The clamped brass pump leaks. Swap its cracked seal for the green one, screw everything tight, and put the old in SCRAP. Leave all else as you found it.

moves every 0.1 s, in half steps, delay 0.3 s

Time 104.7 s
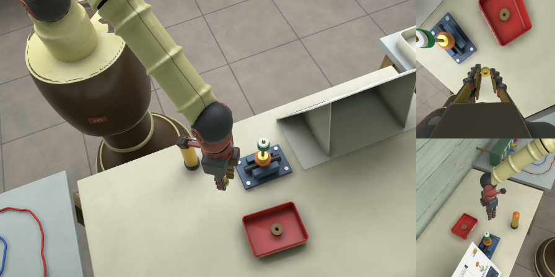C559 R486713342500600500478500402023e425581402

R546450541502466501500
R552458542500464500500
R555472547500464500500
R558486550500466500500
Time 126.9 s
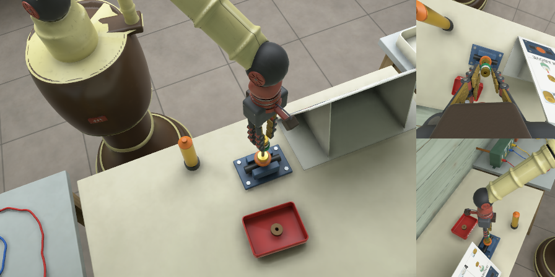C559 R513702364500600500575500566027e436580414

R498498501500500500493
R498498501500500500504
hold
hold
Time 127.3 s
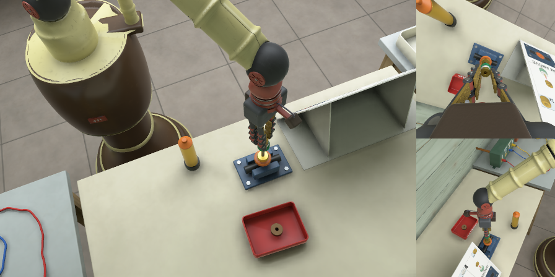C559 R513702364500600500572500569024e436580414

R497498503500546500500
R497498503500594500500
R497498503500610500500
R497498503498608499500
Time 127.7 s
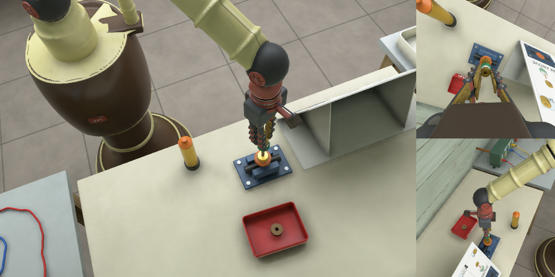C559 R513702364500600500572500569024e436580414

R497498503498608499500
R497498503501610498500
R498498501501610498500
R497498503501610498500
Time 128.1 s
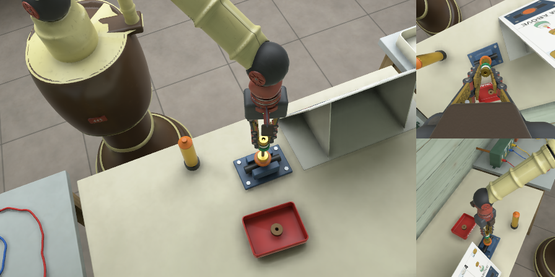C559 R513702364500600499600500491024e436580414

R497498503501610498500
R497498503501610498500
R497498503500608500500
R497498503500608500500
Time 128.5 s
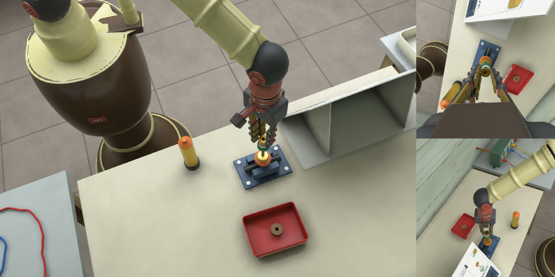C559 R513702364500600500568500426024e436580414

R497498503501610498500
R498498501501610498500
R499498502501610498500
R499498502500610500500
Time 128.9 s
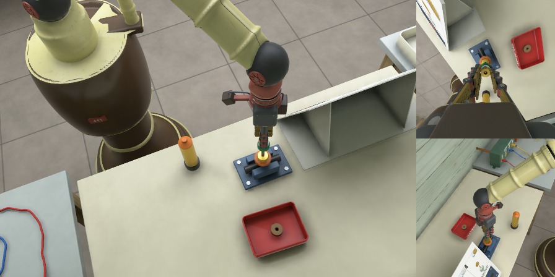C559 R513702364500600500481500402024e436580414

R499498502501610498500
R499498502501610498500
R498498501501608498500
R498498501501608498500
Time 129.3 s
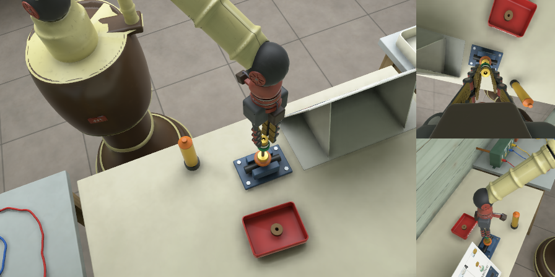C559 R513702364500600500420499440024e436580414

R498498501501610498500
R498498501499610498500
R498498501498610499500
R498498501500610500500
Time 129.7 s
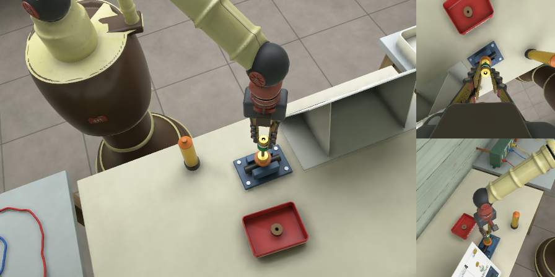C559 R513702364500600500404500528024e436580414

R498498501501610498500
R498498501498610499500
R498498501500610500500
R498498501500602500515
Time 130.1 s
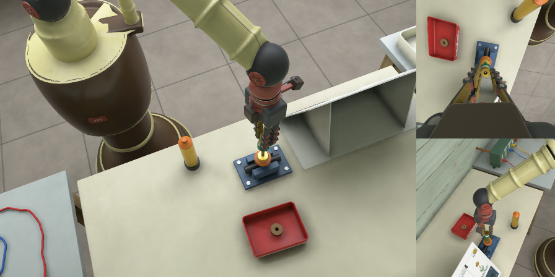C559 R513702364500600500456500590024e436580414

R498498501500562500509
R498498501500522500500
hold
hold
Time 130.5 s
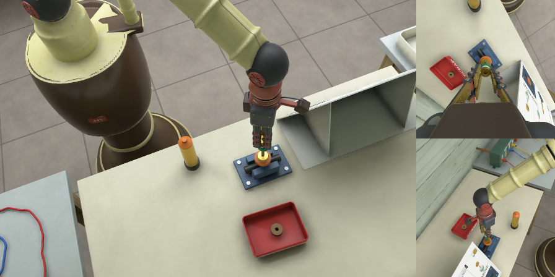C559 R513702364500600500531500595024e436580414

hold
hold
hold
R497498503498454499500
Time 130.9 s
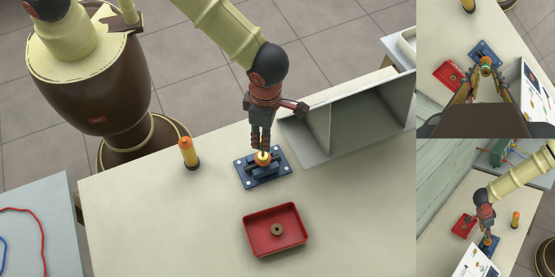C559 R513702364500600500535500594033e436580414

R497498503498406499500
R498496501500390500500
R498498501500392500500
R498498501500392500500
R498498501499390502500
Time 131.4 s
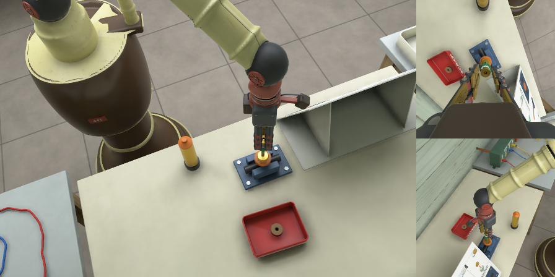C559 R513702364500600500501500600033e436580414

R498498501499390502500
R498498501500390500500
R498498501500390500500
R498498501500392500500
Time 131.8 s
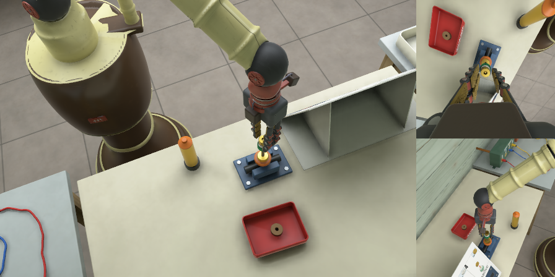C559 R513702364500600500427500568033e436580414

R499498504500392500500
R498498501500390500500
R498498501499390502500
R498498501499390502500
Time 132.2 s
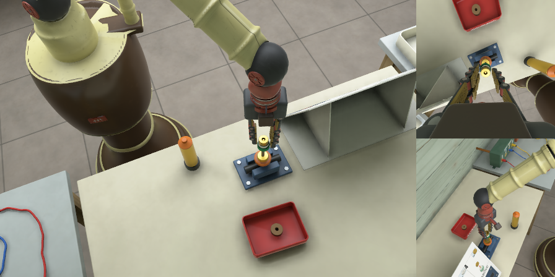C559 R513702364500600500400500492033e436580414

R498498501500390500500
R498498501500392500500
R498498501500392500500
R499498502500390500500
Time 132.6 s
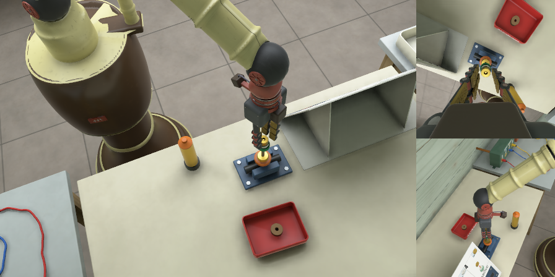C559 R513702364500600500439500420033e436580414

R498498501500390500500
R498498501500390500500
R498498501500392500500
R498498501498392499500
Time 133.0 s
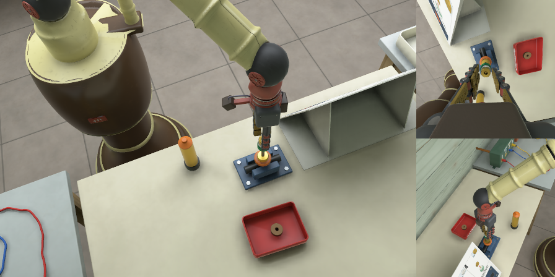C559 R513702364500600500518500402033e436580414

R497496503498390499500
R497496503500390500500
R498498501500390500500
R498500501500392500486
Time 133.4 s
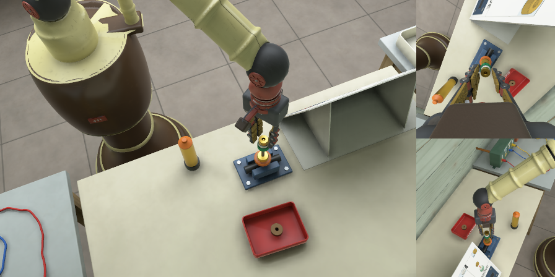C559 R513702364500600500585500447033e436580414

R498498501500392500500
R499498502500398500500
R498498501500436500500
R497498503500478500500
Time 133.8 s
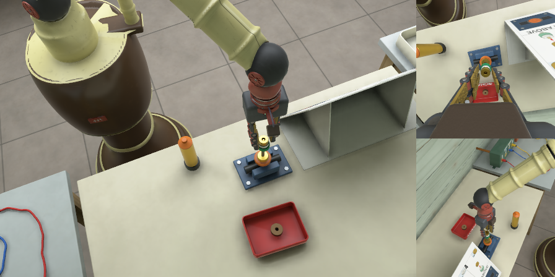C559 R513702364500600500596500527033e436580414

hold
hold
R498498501500500500493
R498498501500500500504
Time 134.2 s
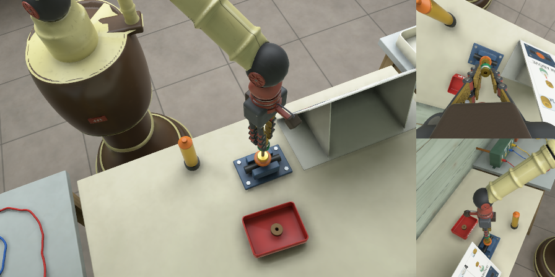C559 R513702364500600500572500569024e436580414

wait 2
R497498503498546499500
R497498503498592499500
R498498501500608500500
R498498501502610501500
